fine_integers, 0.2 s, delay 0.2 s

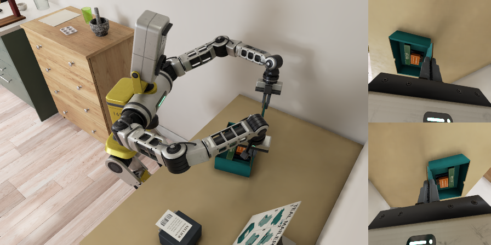R 541 -115 198, 1 26 -97, -100 2 -1, 3. L 546 196 198, 1 -26 -97, 100 -1 1, 4. Base. Camera 564 -925 1082, -26 69 -68, 94 33 -3
54103,-11471,19848,-20592,20946,2643,260,54638,19636,19815,20888,20669,-2645,352,0,0,0

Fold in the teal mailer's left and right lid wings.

52784,-11229,19844,-17824,22977,2027,0,53319,19432,19757,18156,22713,-2069,51,-11,0,1
